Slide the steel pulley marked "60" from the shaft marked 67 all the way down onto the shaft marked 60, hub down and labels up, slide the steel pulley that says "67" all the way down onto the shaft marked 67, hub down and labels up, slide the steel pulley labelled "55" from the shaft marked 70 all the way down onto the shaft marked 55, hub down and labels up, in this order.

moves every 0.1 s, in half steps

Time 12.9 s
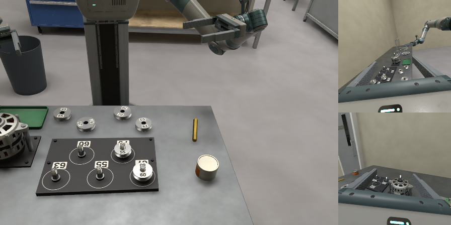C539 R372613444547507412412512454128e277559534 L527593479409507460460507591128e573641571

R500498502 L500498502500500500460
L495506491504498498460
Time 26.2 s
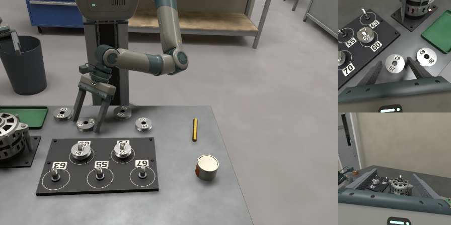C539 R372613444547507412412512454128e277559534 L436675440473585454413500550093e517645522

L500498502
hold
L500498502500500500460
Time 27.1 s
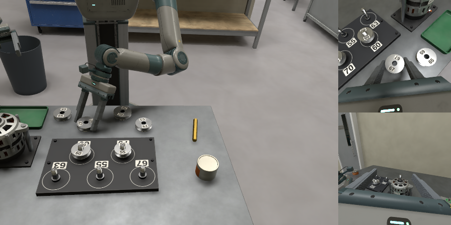C539 R372613444547507412412512454128e277559534 L436674440473585454413500550067e517645521

L511410491500494500500
L526390481500490498500
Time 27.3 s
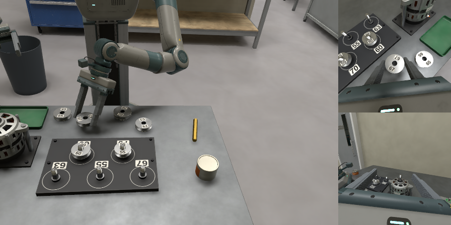C539 R372613444547507412412512454128e277559534 L437667439474585454413500549067e517642519

L553400453500486498500
L576426430500484500500
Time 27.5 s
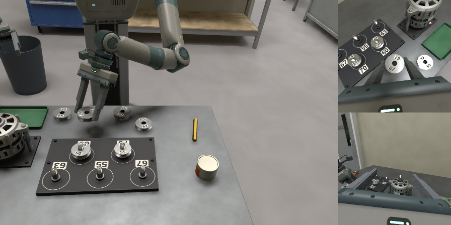C539 R372613444547507412412512454128e277559534 L441659435476585453411501545067e517638515

L596458411500484500500
L605478402500482500500e524462481
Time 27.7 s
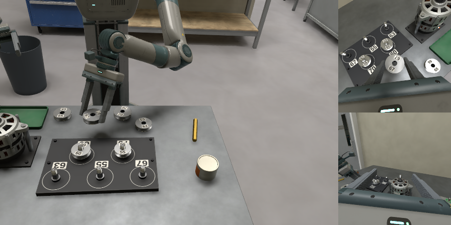C539 R372613444547507412412512454128e277559534 L448656428479585452409500541067e520633513

L608488398498482500500
L608492398498482500500
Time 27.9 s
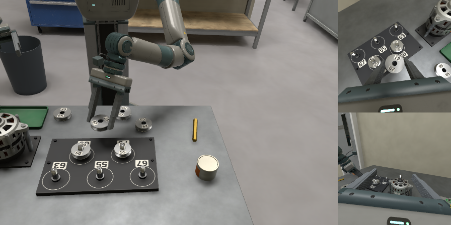C539 R372613444547507412412512454128e277559534 L457655419481585451407500537067e521631512

L610494397498482500500
L610496397498482498500
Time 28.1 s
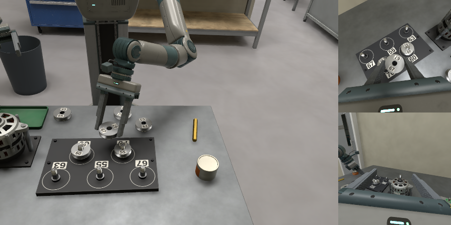C539 R372613444547507412412512454128e277559534 L463655413483585451406500533067e523627510

L610496397498482498500
L610496397498482498500
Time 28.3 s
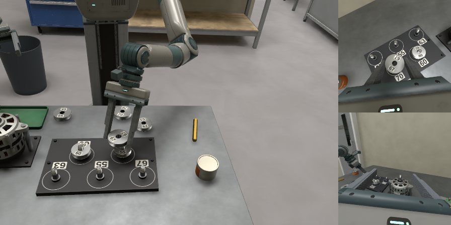C539 R372613444547507412412512454128e277559534 L474655402486585450404500528067e524623508

L608496398496484501500
L603498404496484501500
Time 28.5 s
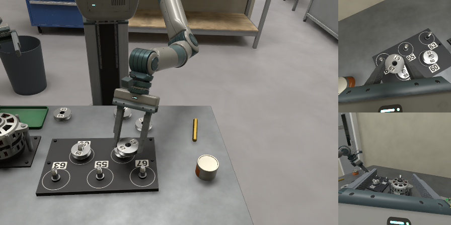C539 R372613444547507412412512454128e277559534 L482656394488585449403500523067e523619506

L585508423496486501500
L563514444498488498500
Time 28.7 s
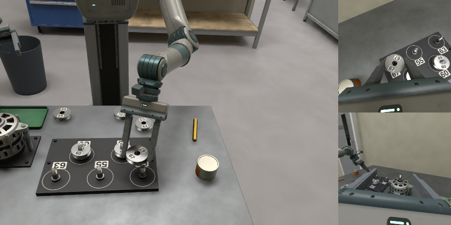C539 R372613444547507412412512454128e277559534 L489656388490585448402500520067e522614503

L538512467
L520506485498496498500
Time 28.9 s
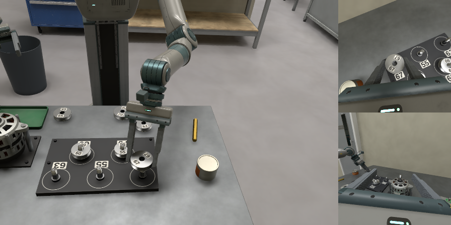C539 R372613444547507412412512454128e277559534 L492658385491585448402500517067e520612502

hold
hold
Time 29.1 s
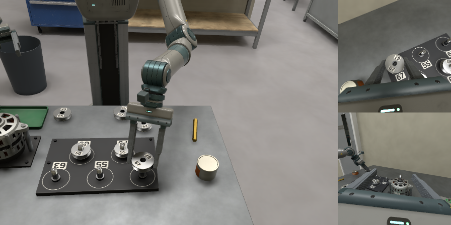C539 R372613444547507412412512454128e277559534 L493658384492585448401501517067e520612502

hold
hold
L501498504
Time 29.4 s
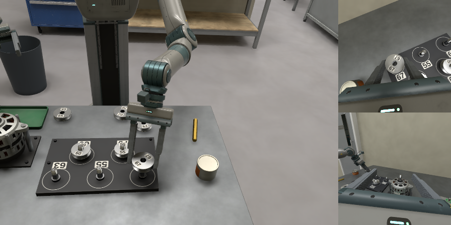C539 R372613444547507412412512454128e277559534 L493658384492585447401501517067e520612502

L500500502
L500504502500500502500
